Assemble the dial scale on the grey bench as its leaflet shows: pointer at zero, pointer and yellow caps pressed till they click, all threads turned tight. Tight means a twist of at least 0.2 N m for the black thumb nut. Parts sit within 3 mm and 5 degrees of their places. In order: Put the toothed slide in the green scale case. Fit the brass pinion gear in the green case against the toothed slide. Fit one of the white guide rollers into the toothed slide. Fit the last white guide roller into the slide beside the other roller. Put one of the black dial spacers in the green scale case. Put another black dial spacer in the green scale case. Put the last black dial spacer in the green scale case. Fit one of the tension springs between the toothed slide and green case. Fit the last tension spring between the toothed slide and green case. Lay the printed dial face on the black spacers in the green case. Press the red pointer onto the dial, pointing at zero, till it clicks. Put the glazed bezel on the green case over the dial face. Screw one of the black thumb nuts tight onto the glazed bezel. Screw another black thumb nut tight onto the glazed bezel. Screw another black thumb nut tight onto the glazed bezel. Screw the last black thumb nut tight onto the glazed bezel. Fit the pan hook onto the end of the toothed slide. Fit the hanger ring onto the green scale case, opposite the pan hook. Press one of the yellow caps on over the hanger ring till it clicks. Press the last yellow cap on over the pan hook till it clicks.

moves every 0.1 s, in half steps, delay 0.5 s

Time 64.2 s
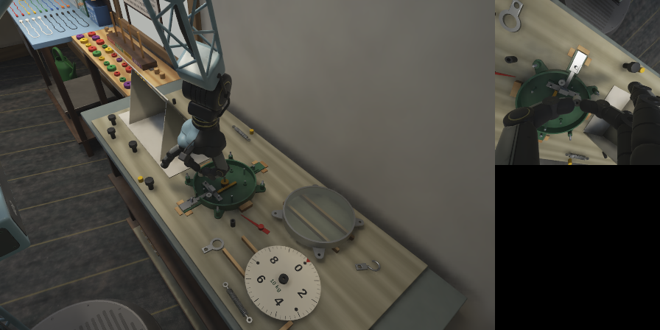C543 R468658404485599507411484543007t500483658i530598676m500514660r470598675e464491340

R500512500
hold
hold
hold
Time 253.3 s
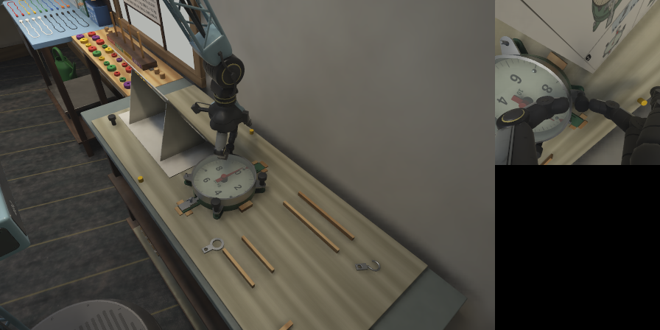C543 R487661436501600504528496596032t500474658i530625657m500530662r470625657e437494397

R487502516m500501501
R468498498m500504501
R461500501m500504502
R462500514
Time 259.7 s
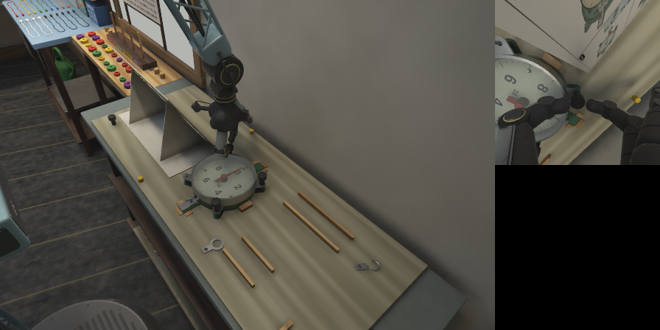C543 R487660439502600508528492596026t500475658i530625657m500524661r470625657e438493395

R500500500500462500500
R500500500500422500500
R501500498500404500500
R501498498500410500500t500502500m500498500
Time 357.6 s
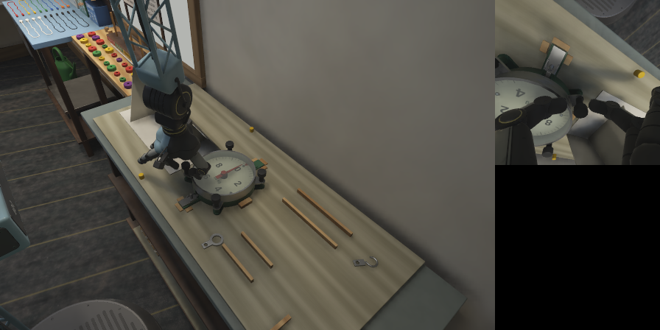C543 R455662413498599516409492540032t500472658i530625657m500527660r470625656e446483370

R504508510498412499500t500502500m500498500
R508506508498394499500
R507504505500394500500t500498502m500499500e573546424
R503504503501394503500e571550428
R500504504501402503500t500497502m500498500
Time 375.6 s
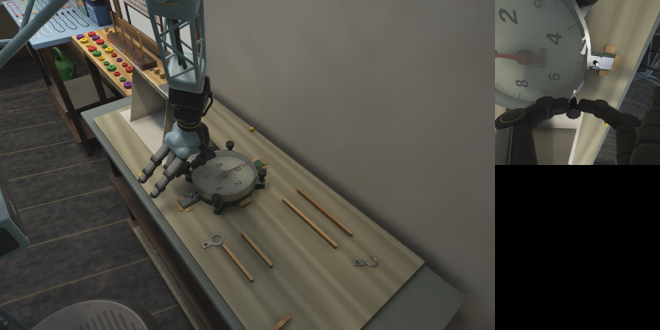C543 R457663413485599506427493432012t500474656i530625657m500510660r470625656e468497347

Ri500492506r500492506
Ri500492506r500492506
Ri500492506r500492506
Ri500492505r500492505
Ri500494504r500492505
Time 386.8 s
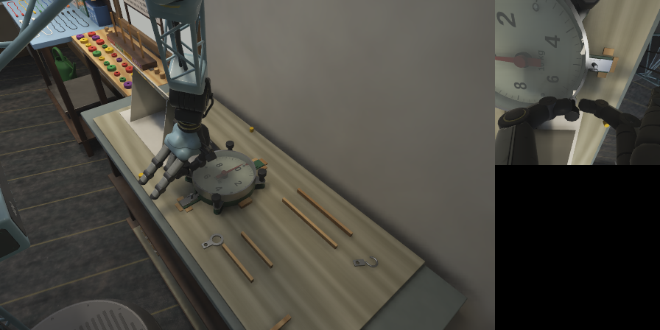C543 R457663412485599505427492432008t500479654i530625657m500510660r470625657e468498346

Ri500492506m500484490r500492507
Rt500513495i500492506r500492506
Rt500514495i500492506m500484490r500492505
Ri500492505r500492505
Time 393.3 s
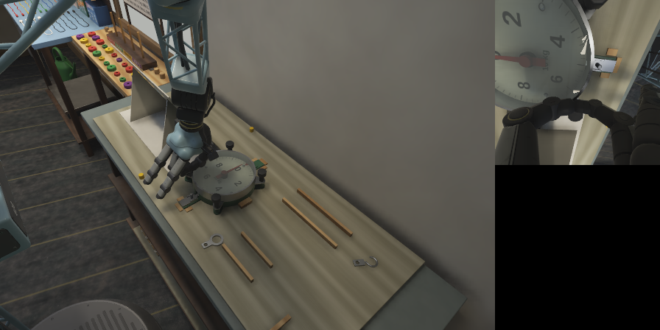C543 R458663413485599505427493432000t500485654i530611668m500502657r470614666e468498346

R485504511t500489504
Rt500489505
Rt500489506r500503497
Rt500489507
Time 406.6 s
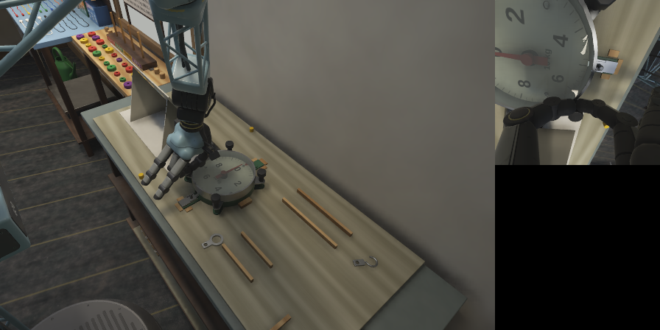C543 R458664413485599505430493429000t500485654i530625657m500506660r470624657e469499346

Ri500492505
Rt500513496i500492505
Ri500492505r500501499
R481512505i500492505
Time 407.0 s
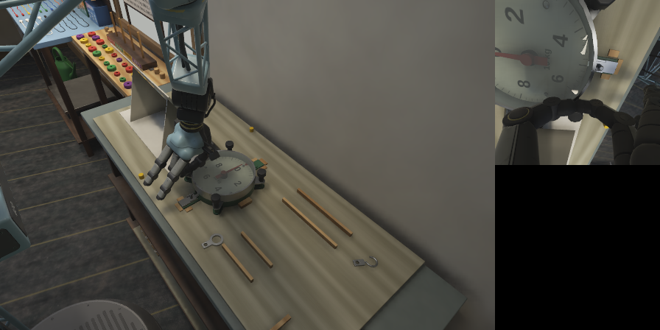C543 R458664413485599505430493429000t500485653i530615665m500503659r470613666e469499346

Ri500493503m500479484
Ri500496502
Ri500497501
Ri500497501
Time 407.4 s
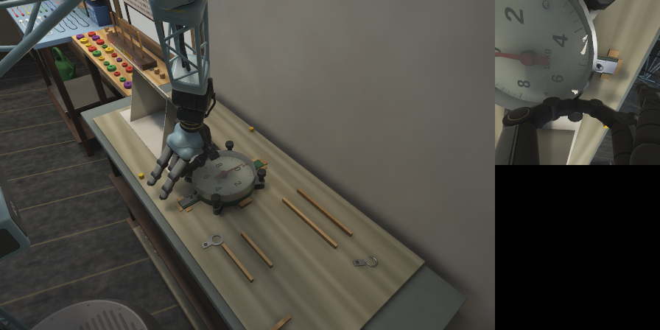C543 R458664413485599505430493429000t500485653i530607670m500503659r470606671e469499346

hold
hold
R481510505t500511497i500502499m500483487r500504498
R481508505t500502501i500514493m500497495r500513491
Rt500492504i500522487m500515500r500519486
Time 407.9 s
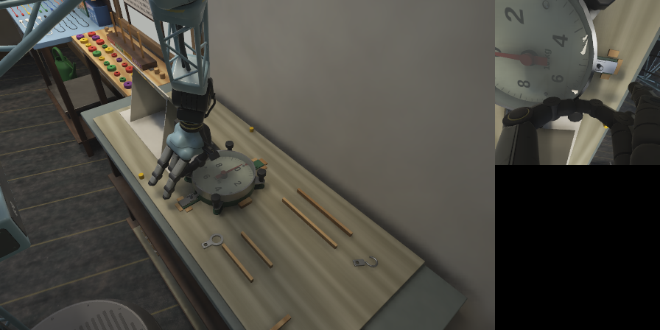C543 R458664413485599505430493429000t500485653i530595676m500503659r470603673e469499346

Rt500488505i500520488m500521501r500514489
Rt500487506i500516489
Rt500487507i500511491m500511502r500506494
R486508512t500487507
Rt500487508
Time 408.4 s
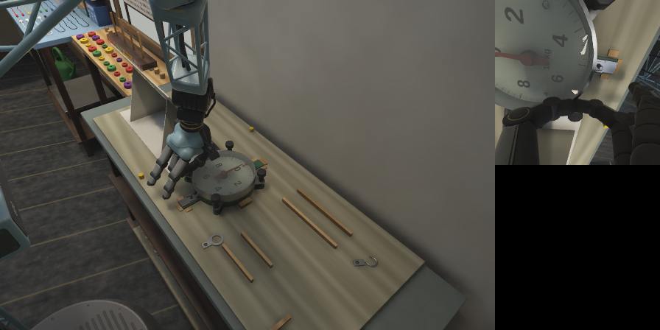C543 R458664413485599505430493429000t500485653i530606670m500505658r470613667e469499346

Rt500486508
Rt500485509
Rt500485510
Rt500484510
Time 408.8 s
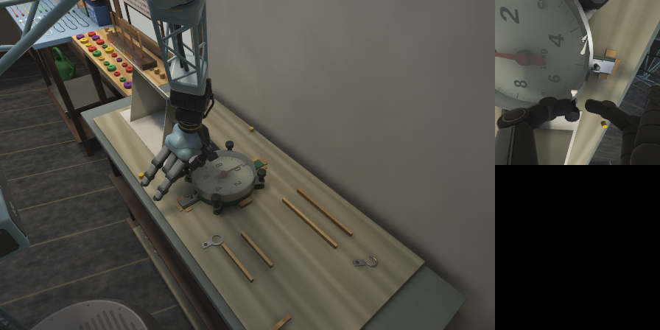C543 R457664412484599505430492429021t500479653i530623658m500523660r470623658e469499346

Rt500484510
R491512516t500483510
R491516516t500491508m500498500
R491516516499496502500t500500505m500495500
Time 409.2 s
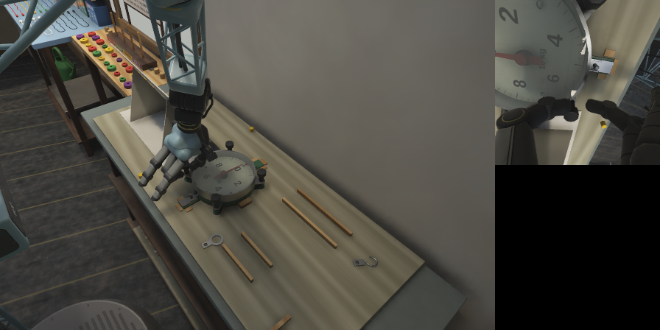C543 R456663412485599505430493429023t500477654i530624657m500524660r470624657e468498346

Rt500500504
Rt500500504m500495500
Rt500499504m500495500
Rm500495500
Rt500499505m500495500
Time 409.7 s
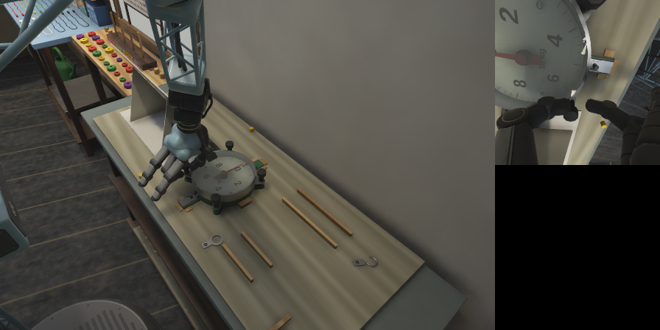C543 R457663412485599505430493429020t500478654i530624657m500522660r470624657e468498346

Rt500499505m500495500
Rt500500505m500495500
R484512508m500495500
Rt500500505m500495500
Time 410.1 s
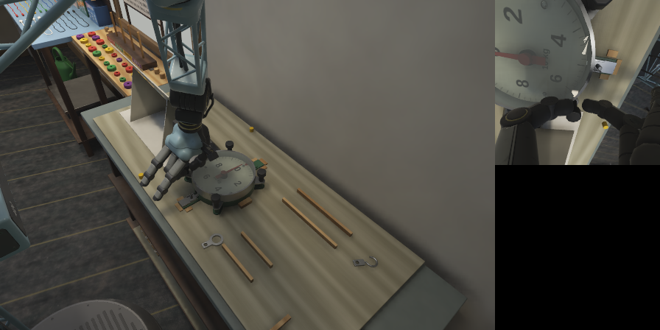C543 R457664413485599505430494428010t500482653i530624657m500516660r470624657e469498346

hold
Rt500500505
Rt500500504
Rt500500504
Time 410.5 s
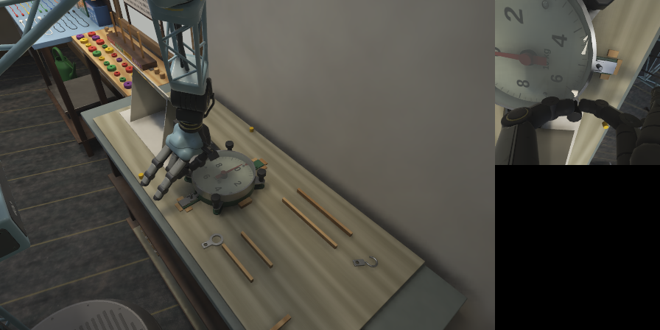C543 R458664413485599505431493428003t500484653i530624657m500510660r470624657e469499346

Rt500501504
hold
hold
hold
hold
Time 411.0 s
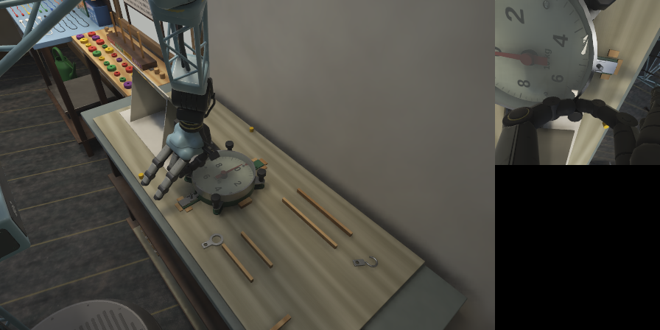C543 R458664413485599505431493428000t500485654i530624657m500507660r470624657e469499346

Rt500501504
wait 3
Rt500498503i500499501m500495497r500499501
Rt500504500i500495505m500486491r500497503
Rt500509497i500493506m500479485r500494505
Rt500512497i500493506m500479485r500492506
Rt500512497i500492506r500492506
Ri500492506r500492506
Ri500492506m500480485r500492505
Ri500492505r500492505
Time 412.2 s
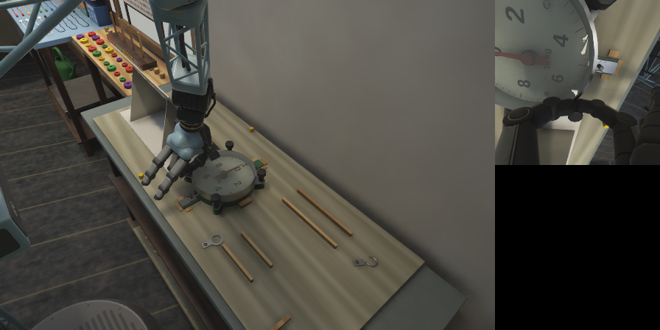C543 R458664413485599505431493428000t500485653i530623659m500503658r470623658e469499346

Ri500492505r500492505
hold
R481514505i500493504r500494504
Rr500493504
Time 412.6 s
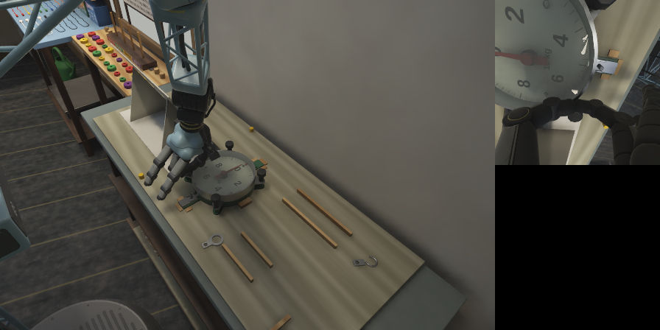C543 R458664413485599505431493428000t500485653i530613666m500503658r470613665e469499345

Ri500495502r500493504
Ri500497502r500493504
Ri500497501r500495503
Ri500496501
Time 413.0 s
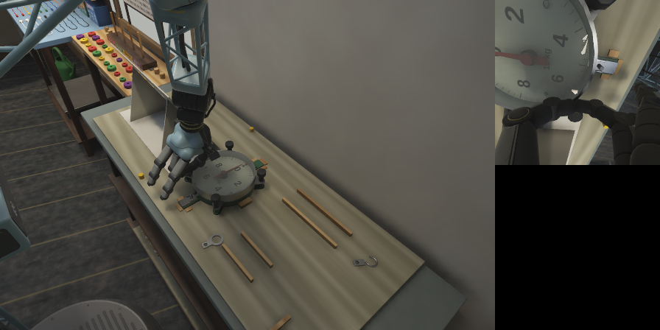C543 R458664413485599505431493428000t500485653i530605672m500503658r470605671e469499345

Ri500498500
Ri500498501r500499500
hold
Rm500480486
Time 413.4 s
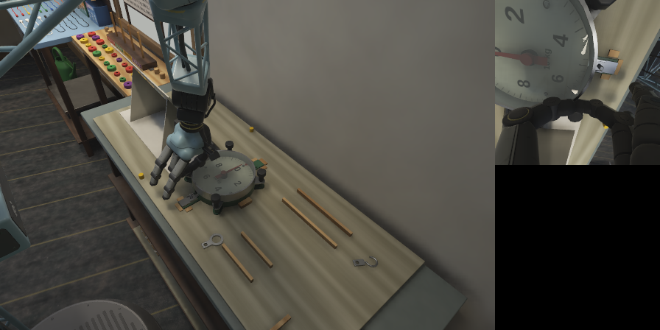C543 R458664413485599505431493428000t500485653i530599675m500503658r470597675e469499346

R481512505t500506499i500507497m500489491r500508496
R481508505t500496503i500517491m500507499r500520489
Rt500489506i500522486m500519502r500519489
Rt500488505i500518488m500521502r500520487
Rt500487507i500513490r500515489
Rt500487507i500509492m500507501
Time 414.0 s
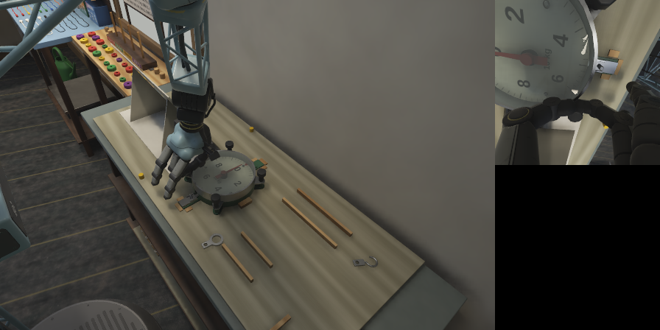C543 R458664413485599505431493428000t500485653i530596676m500503658r470596676e469499345

Rt500487508
Rt500486509i500505496
Rt500485509i500503497
Rt500485510
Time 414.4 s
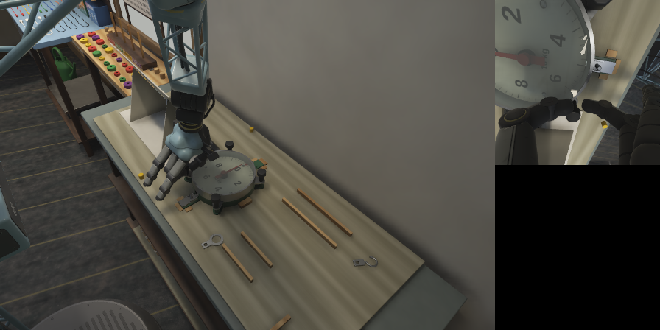C543 R457664413484599505431492428018t500480653i530620661m500522660r470620661e469499345

Rt500484510i500505496
Rt500483511i500505496
R491512516
R491514516497496501500t500483511i500503497
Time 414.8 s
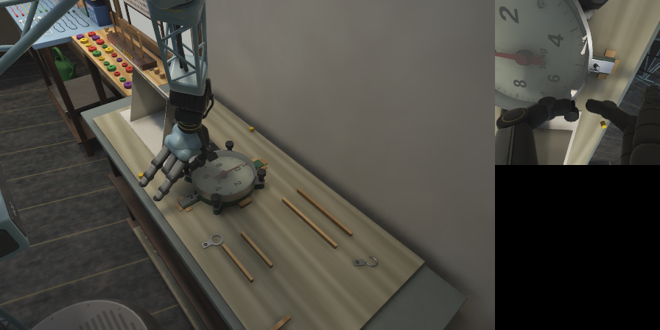C543 R457664412485599505430493429022t500478653i530621660m500524660r470625657e469498345

R491518516497494501500t500491508m500498500
Rt500499505m500495500
R491518516499496502500t500500504
Rt500499504m500495500
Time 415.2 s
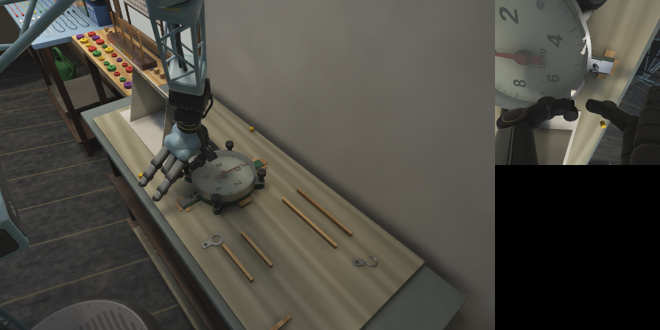C543 R456663412485599505430493429023t500477654i530623658m500524660r470625657e469498345

Rt500498505m500495500
R485514509t500498505m500495500
Rt500499505m500495500
Rt500499505m500495500
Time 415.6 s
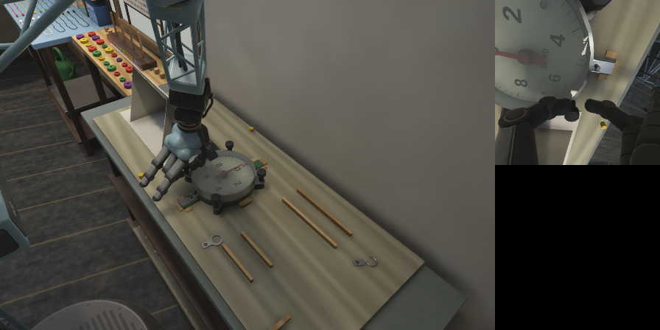C543 R457664413486599505431494428016t500481653i530624657m500520660r470625657e468498346

Rt500499505m500495500
Rt500499505m500495500
Rt500499505m500495500
Rt500500505m500496500
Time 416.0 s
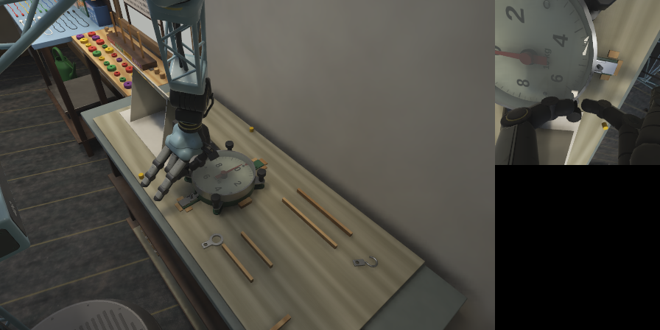C543 R457664413486599505431494427008t500483653i530625657m500515660r470625657e469498347

hold
Rt500500505
hold
Rt500500505
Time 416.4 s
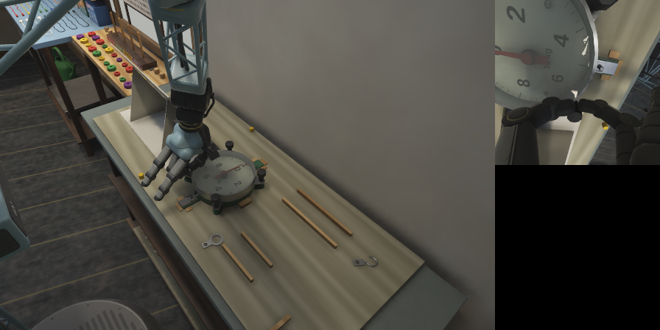C543 R458664413485599505432493427001t500484653i530625657m500509660r470625657e469499346

hold
Rt500500505
hold
Rt500500505
hold
Rt500497505
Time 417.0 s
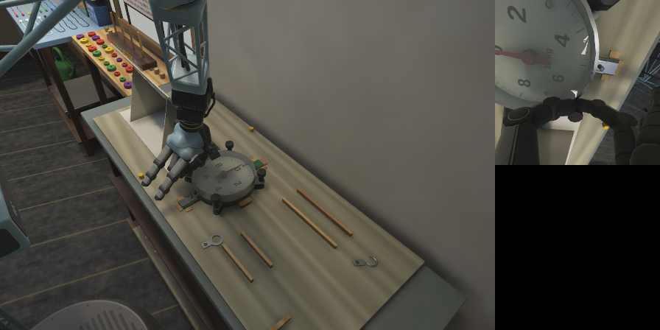C543 R458664414485599505432493427000t500486653i530625657m500507660r470625657e469499346

Rt500501502i500497503m500491494r500498502
Rt500506499i500493506m500482488r500494505
Rt500511497m500477483r500493506
Ri500492506m500479485r500492506
Ri500492506r500492506
Ri500492506r500492506
R481514505i500492505r500492505
Ri500492505m500479485r500492505
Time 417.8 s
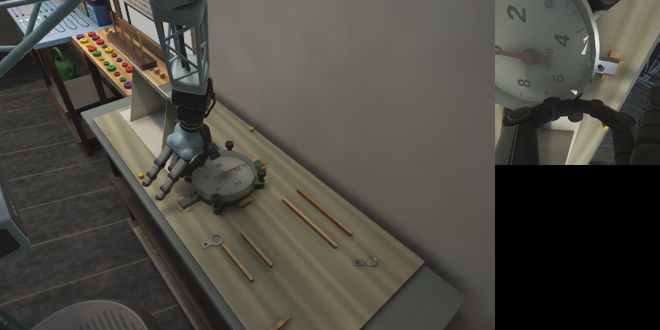C543 R458664414485599505432493427000t500486652i530619662m500504658r470620661e469499346

Ri500492505r500492505
Ri500492505r500492505
Ri500492504r500492504
R481516505
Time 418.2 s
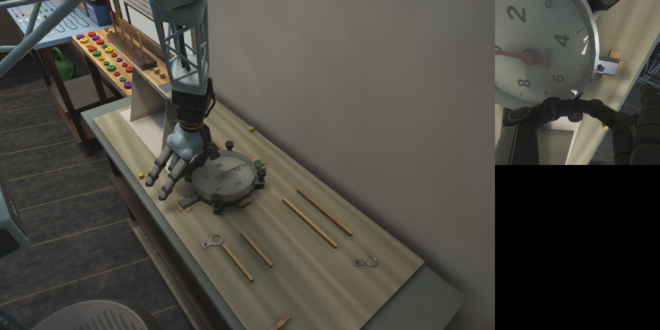C543 R458664414485599505432493427000t500486653i530610668m500503658r470611668e469499346

hold
Ri500496501r500496502
hold
hold
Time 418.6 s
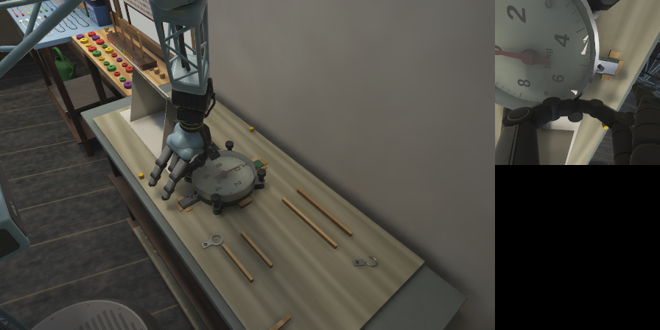C543 R458664414485599505432493427000t500486653i530601674m500503658r470601674e469499346

R491506505
R500498504497496501500
R501488503t500512496m500478484
R500478504i500501500
R498468504t500506497i500508497m500487488r500508496
R499466502t500495502i500520489m500506497r500520488
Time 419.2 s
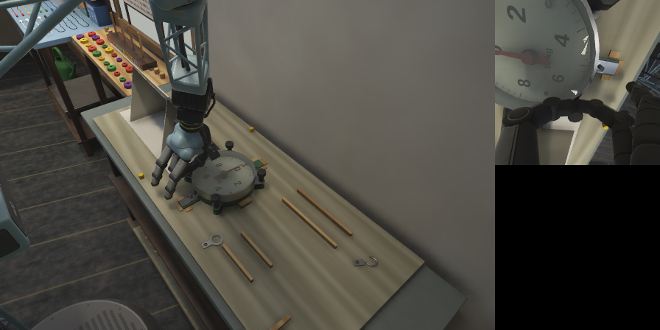C543 R458664413485599505432493427000t500486653i530594676m500503659r470595676e469499345

R500474500t500487504i500522487m500519500r500521487
R500482500t500486505i500519487m500519501r500516489
Rt500490502i500514489m500515502r500513490
Rr500510493
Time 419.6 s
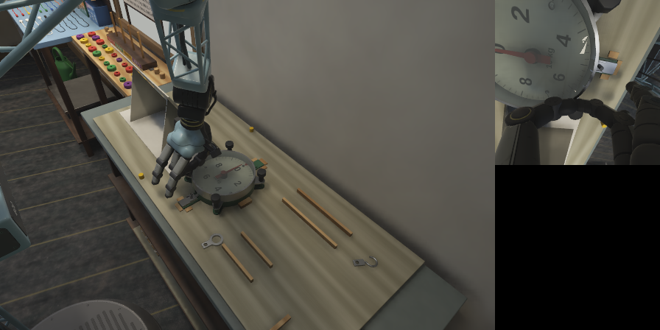C543 R458661414484599504433492426000t500487655i530595676m500503660r470595677e468498343

hold
R500500500
Rr500501499
hold
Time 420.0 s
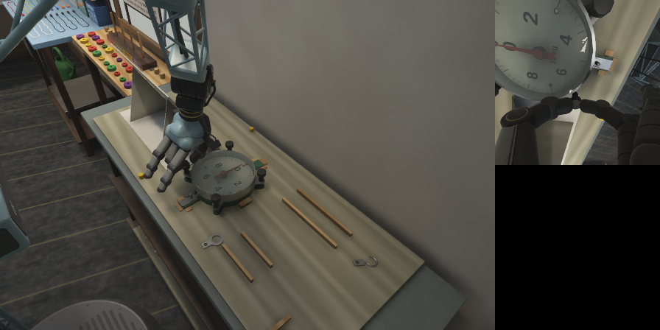C543 R458656414485599504433492426020t500477658i530618662m500520660r470616664e467495341

hold
hold
R486506514503506503500
R475512524507512505500
R479516519505514504500
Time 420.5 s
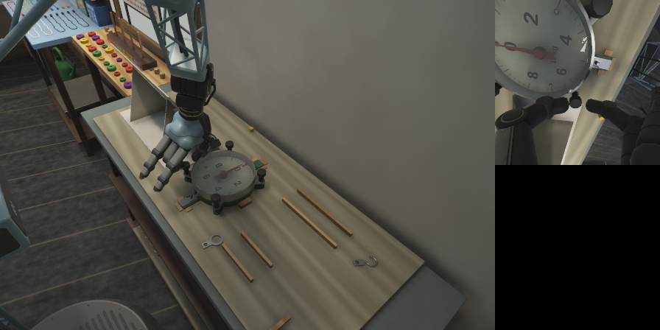C543 R458656414484599503433492426027t500474658i530624657m500524660r470624657e467495341

R491516507502514501500
R498516499
R500512500
hold
R500502500
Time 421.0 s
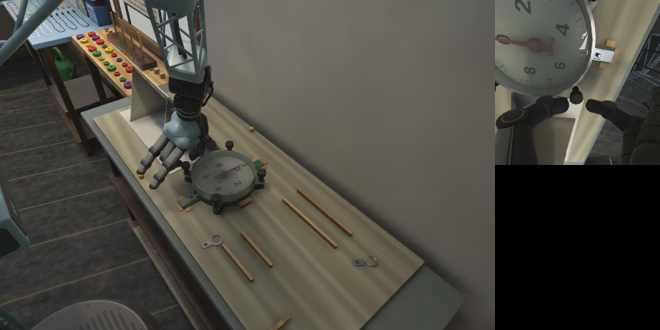C543 R455658417482598507428492431027t500474658i530624657m500524660r470624657e468496343

Rt500502500m500498500
Rt500505500m500495500
Rt500505500
Rt500504500m500495500
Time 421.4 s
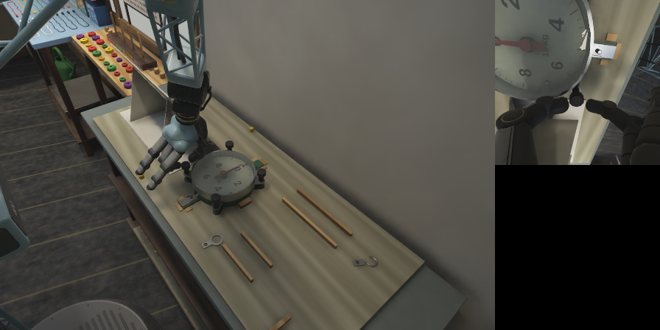C543 R454660417483598508426492433027t500474658i530624657m500524660r470624657e468497345

Rt500499500m500495500
Rm500495500
Rt500502498i500499501m500495497r500499501
Rt500509495i500494505m500487492r500495505
Rt500514492i500493506m500479486r500493506
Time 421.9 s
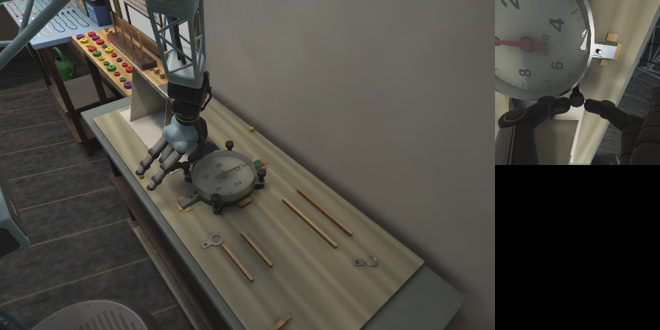C543 R454660418483598508426493433019t500477658i530624657m500520660r470624657e468497345

Rt500515492i500492506m500476485r500493506
Rt500517491i500492506m500474484r500492506
Ri500492506r500492506
Ri500492505r500492506
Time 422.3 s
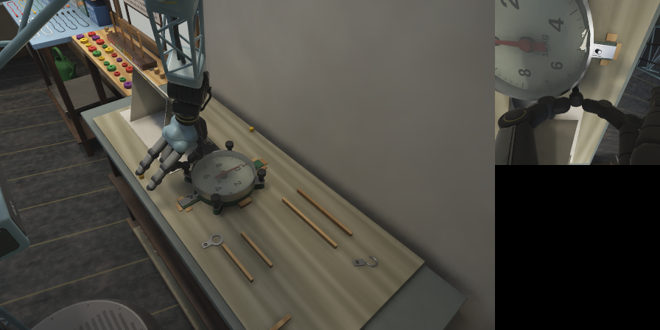C543 R454660417483598508426493433018t500477658i530624657m500518661r470624657e468497345

Ri500492505r500492505
Rt500516491i500492505r500492505
Ri500492505r500494504
R500502500i500492505r500493504
